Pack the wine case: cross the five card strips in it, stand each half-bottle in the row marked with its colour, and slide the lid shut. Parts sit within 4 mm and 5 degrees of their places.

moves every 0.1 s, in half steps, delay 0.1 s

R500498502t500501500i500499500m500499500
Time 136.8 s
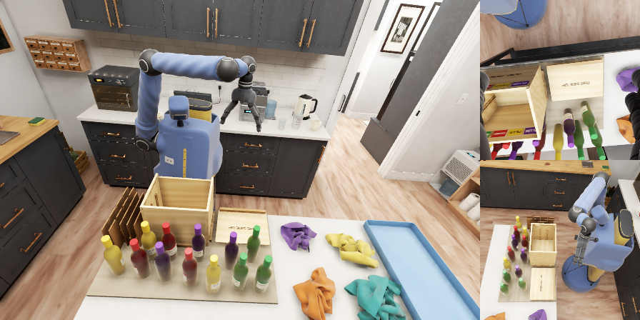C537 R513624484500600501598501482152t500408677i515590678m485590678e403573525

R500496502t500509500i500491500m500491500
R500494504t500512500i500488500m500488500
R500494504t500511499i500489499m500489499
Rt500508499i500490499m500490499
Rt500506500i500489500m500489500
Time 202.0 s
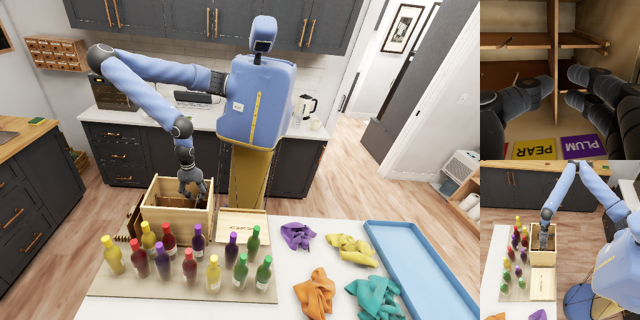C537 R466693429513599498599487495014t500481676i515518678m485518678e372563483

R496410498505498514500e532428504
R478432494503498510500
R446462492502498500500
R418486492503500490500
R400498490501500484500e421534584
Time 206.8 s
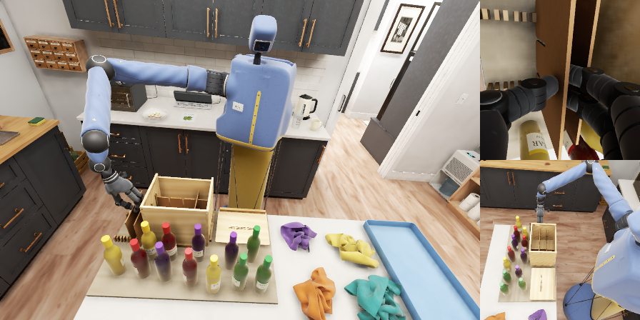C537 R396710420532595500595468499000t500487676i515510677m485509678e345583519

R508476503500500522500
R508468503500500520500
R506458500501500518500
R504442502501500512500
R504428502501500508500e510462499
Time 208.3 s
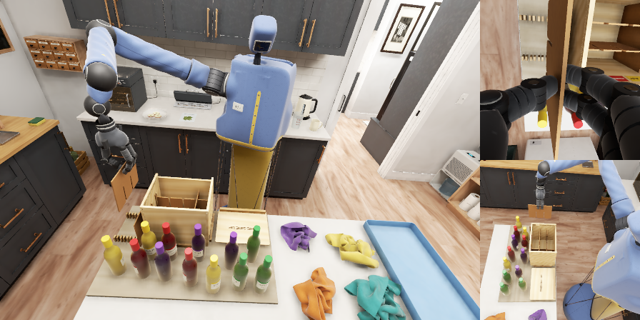C537 R397649420511599500599489500000t500487676i515509677m485509677e354548524

R563460511502488502500e525460488
R585484514500484502500i500494497m500493497e518484479
R599496518500480500500e518490475
R605500518500478498500e520490469
R609502520500478498500e523490466
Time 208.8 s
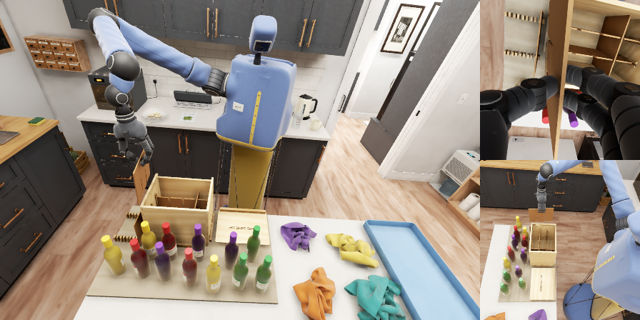C537 R417642423510599501598490514000t500487676i515509677m485509677e361537521

R609500520500480498500
R605500520500480498500
R599500518500480498500
R577502514500484498500e525492468
R551500510500490498500e518494479
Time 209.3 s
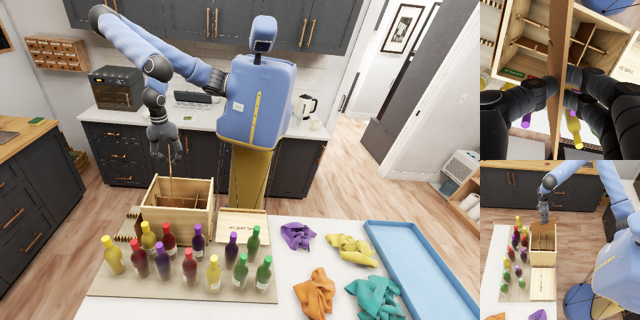C537 R444643428510599503594490532000t500487676i515509677m485509677e368533511

R528498506
hold
hold
hold
R508518501502498496500
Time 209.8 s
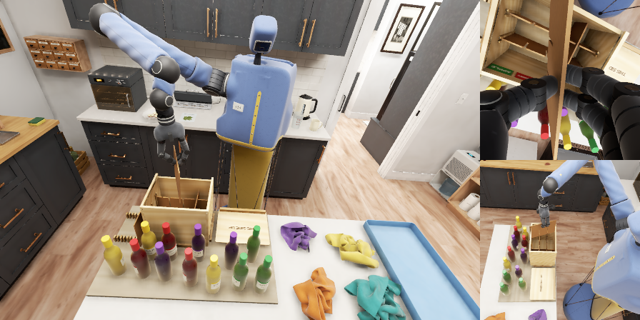C537 R448643429510599504593489535000t500487676i515509677m485509677e370532508

R510540501505498492500
R506550500502504494500
R502544502500510496500
R502530504498516498500t500513494i500494498m500494498
R504516504498520500500
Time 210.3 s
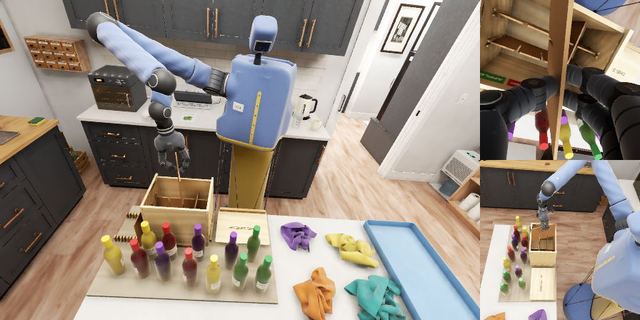C537 R449654429515599505594484531000t500487676i515509677m485509677e367539505

R506506502500522502500e494508502
R506506500500522500500
R504508500500520500500
R500510502500520500500
R500508502500518500500
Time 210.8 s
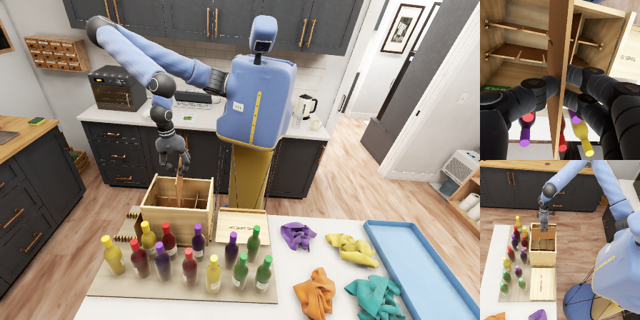C537 R449657429515599502598485512000t500488676i515510677m485509677e365543506

R502512502500516500500
R504522502
R506532502e497518492
R504536500e497518490
R504532500
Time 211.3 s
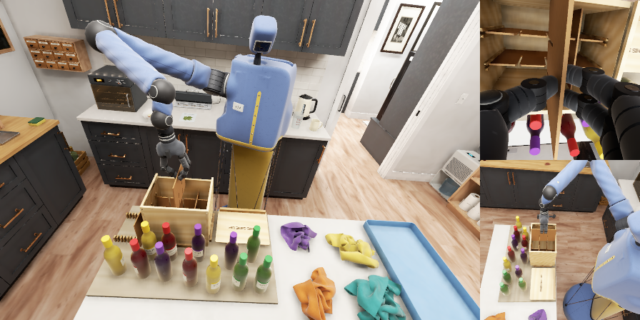C537 R449664429515599501599485503000t500488676i515510677m485509677e364546505

R502516502
hold
hold
R504498502
hold
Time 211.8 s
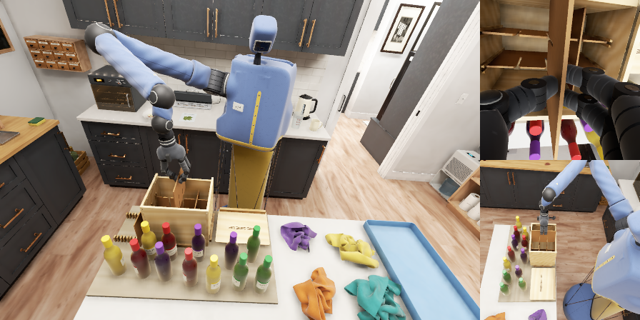C537 R449667429516599501599484503000t500488676i515510677m485509677e363549504

R504498500
hold
R504498500
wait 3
R502500502498502502500
R502502502496504502500
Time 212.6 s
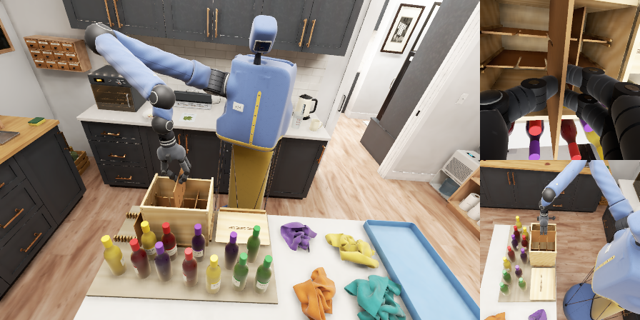C537 R449668429516599501599484503000t500488676i515510677m485509677e363549503

R502512502
R502526500
R504544500
R504556500e491534487
R502570500498500500500e491542485
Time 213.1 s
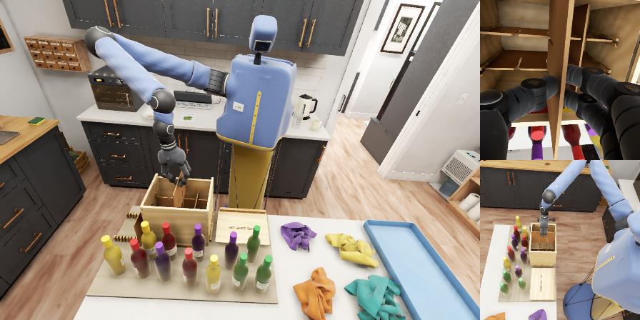C537 R449674429515599499599485501000t500488676i515510677m485509677e362553502

R502576500e491548483
R502584500e494552479
R502582500e494552479
R502580500e493554481
R502576500e495552482
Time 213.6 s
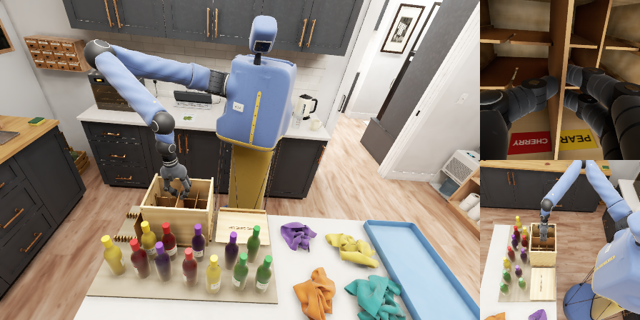C537 R449695429515599499599485502000t500488676i515510677m485509678e362564496

R502560502e497540488
R504546500
R502536500
R502528500
R504514500
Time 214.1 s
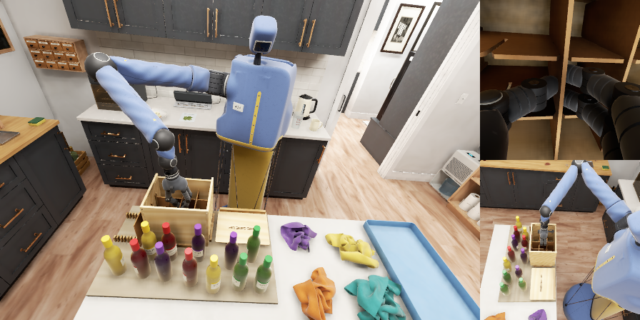C537 R449711429515599499599485501000t500488676i515510677m485509678e362574491

R504504500
hold
hold
R502498500
hold
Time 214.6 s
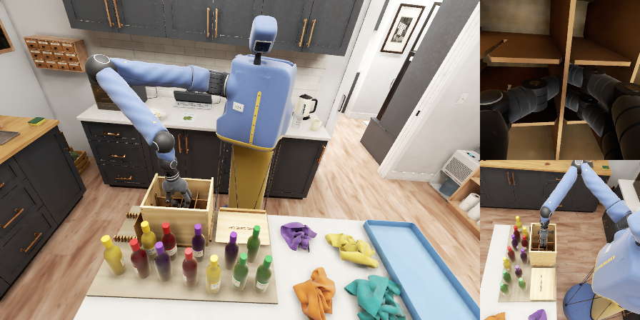C537 R449713429515599498599485502000t500489675i515511677m485510678e362575491

Rm500491496
hold
Rt500507497i500495498m500495498
Rt500501500i500499500m500499500
Rt500499500i500501500m500501500
Rt500497500i500502500m500502500
Rt500496500i500503500m500503500
Ri500503500
Rm500504500
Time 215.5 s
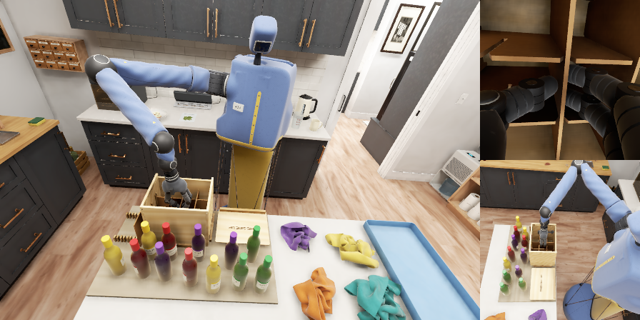C537 R448713429515599498599485502006t500485675i515514678m485513678e362575491

Rt500499501i500502500
R504488502t500498501
R504464502
R506438502i500501500
R504412500t500499500e498448524
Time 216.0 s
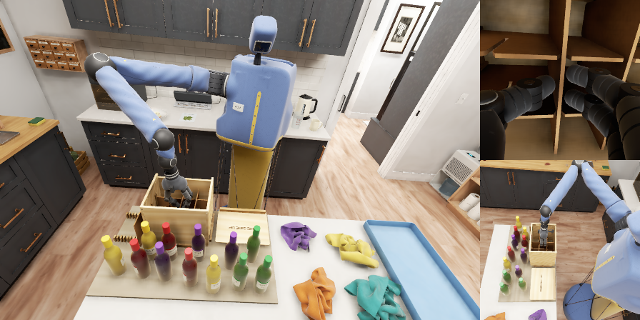C537 R449708429515599498599485502011t500483676i515516678m485517678e361574492

R504396500502500502500t500497500i500503500m500503500e504436522
R506386500503500510500t500497500e519424509
R502398500503500514500m500502500e530426500
R492416495505500514500
R472438494506500506500
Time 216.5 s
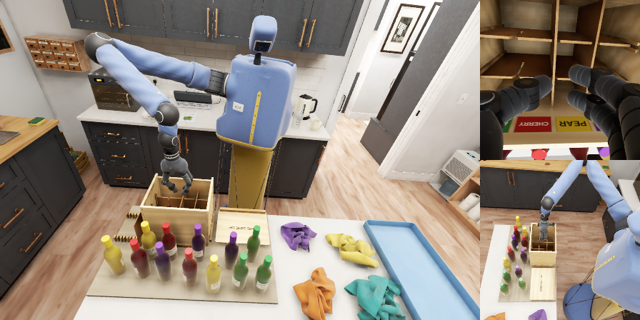C537 R448682429509600499600492502017t500480676i515519678m485519678e365556496

R443466490503500490500
R415490488502500476500
R397504486503502466500e424556597
R395506484501502464500e435558589
R395506480499500462500e444562580
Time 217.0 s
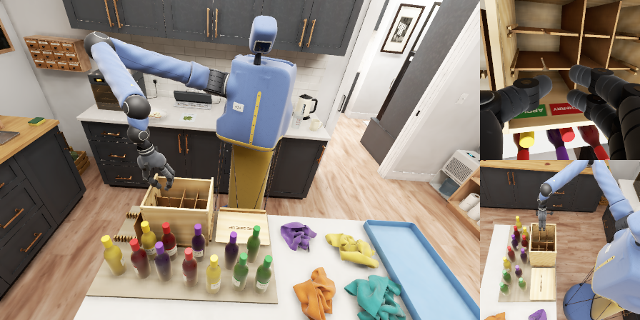C537 R428677425526597501597474500017t500480676i515519678m485519678e355558512

R401508480499500464500e457558563
R401514482501502464500e468554546
R415524486500502468500
R439546489500502478500
R466566493499500486500
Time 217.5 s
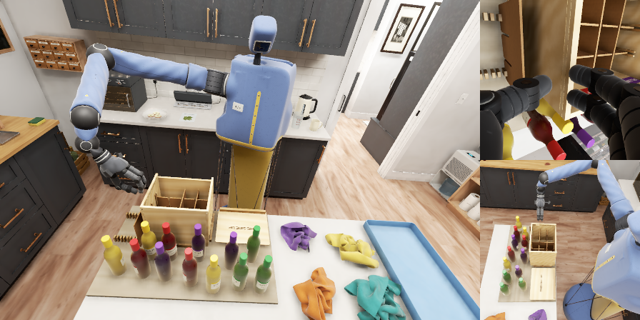C537 R403682420556583501583444500017t500480676i515519678m485519678e344572527

R494582498
R508582501e500540480
R512566503e501532482
R510540503e499522492
R506518502e498514496
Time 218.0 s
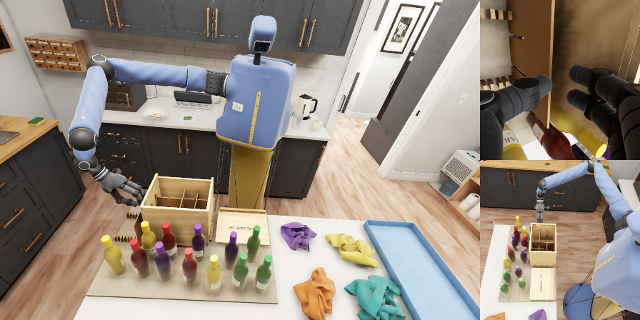C537 R401701420559581502581441500017t500480676i515519678m485519678e343583524

Re500506496
R502496502
hold
hold
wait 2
R502496502
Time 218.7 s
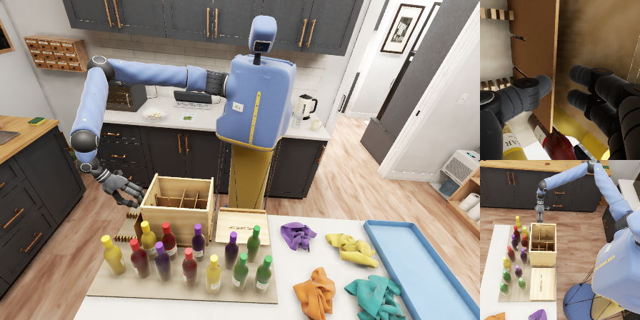C537 R401703420559581501581441500017t500480676i515519678m485519678e343585523

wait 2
R510510503
R516526501
R514538501
R508538503500502500500t500504500i500496500m500496500
R504532502m500495500
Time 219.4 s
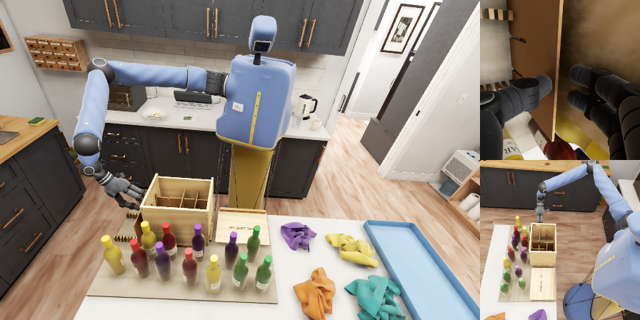C537 R403708420559581501581441500017t500480676i515519678m485519678e344587522

R504526502t500504500i500495500m500495500
R504512502t500504500i500495500m500495500
Rt500504500i500495500m500495500
Rt500499500i500495500m500494500
Rt500502499i500498499m500497499
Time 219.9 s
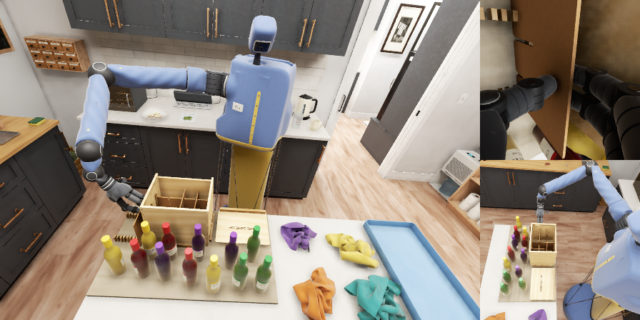C537 R403714420559581501581441499006t500485677i515513678m485513679e343591521

Rt500508496i500495497m500495497
Rt500513495i500493497m500493496
Rt500513495i500493497m500492496
Ri500492497
Rm500491496
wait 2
R504490500500500506500e507484488
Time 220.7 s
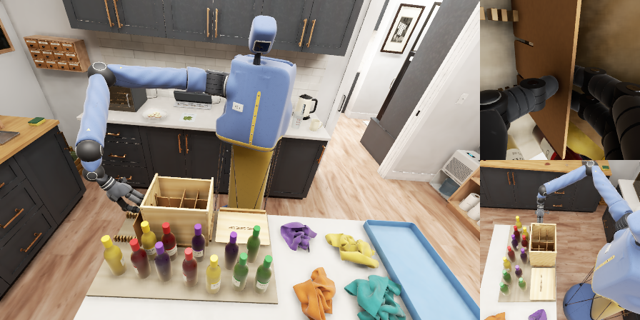C537 R403714420559581501581441499002t500487676i515512678m485511678e343591521

R504484500499498516500e507474488
R504478500498498520500
R506478502500500522500e505484492
R502472500500500522500e502492494
R500472502500500522500e507490488
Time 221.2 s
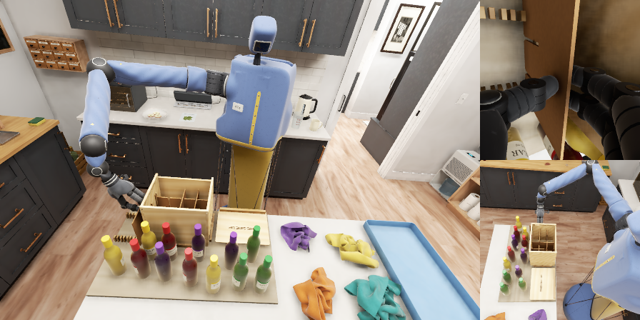C537 R403711420547588500588453500001t500487676i515511677m485511677e345585520

R496474502500500522500
R494474500500500522500
R490470499500500522500
R490468501500500522500
R488462501500500522500t500511495m500494498
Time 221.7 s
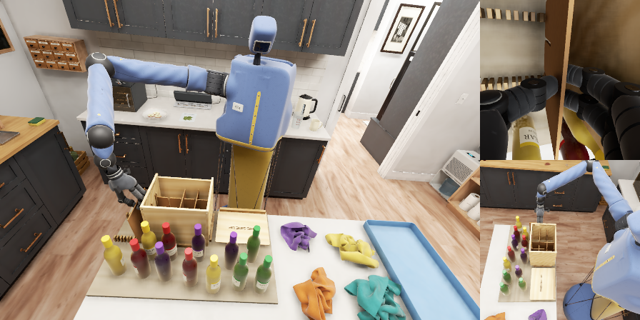C537 R400705420529596500596471500000t500487676i515510677m485509676e346579518

R488454503500498522500
R492436501501500516500e515454491
R496418500501500510500e518438495
R500402500502500506500e516438505
R502392502e513444511
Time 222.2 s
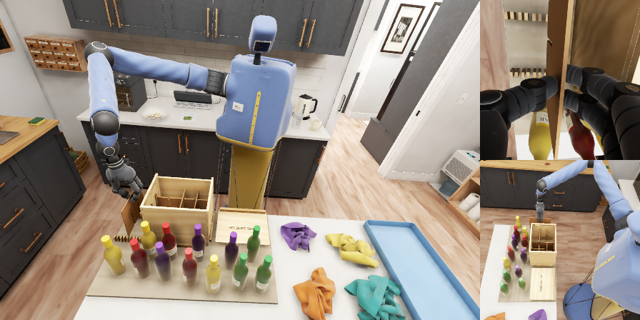C537 R397690420514599500599486500000t500487676i515510677m485509677e350567517

R504390502e513448515
R504392500e513452513
R504390500e515454509
R504390500502498502500e515452509
R510398503e517456507
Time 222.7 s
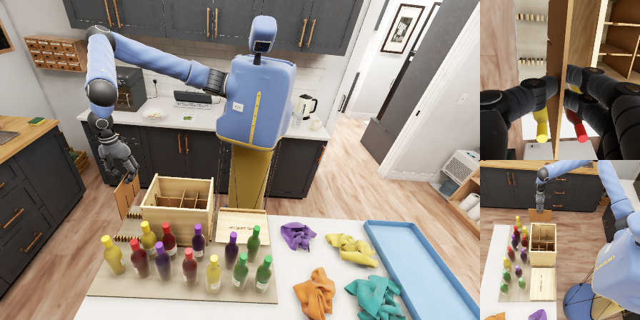C537 R396662420512599500599488500000t500487676i515510677m485509677e353552522

R520410504502496500500e520456504
R541440511502488500500e522456498
R565464517500480500500m500495499e521466492
R585486522500476500500e517482485
R598498525500472500500e518488477
